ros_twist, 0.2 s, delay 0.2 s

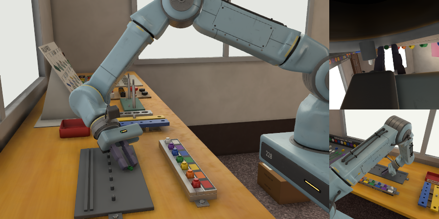R 571 0 22, -37 67 -64, -88 -48 0, 15. Base. Camera 626 693 321, -20 -95 -24, -98 21 -1

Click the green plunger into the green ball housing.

twist: {linear: {x: 0.000, y: 0.000, z: 0.000}, angular: {x: 0.00, y: 0.00, z: 0.00}}
gripper: {position: 0.000}
cmd_vel: {linear: {x: 0.000, y: 0.000}, angular: {z: 0.00}}
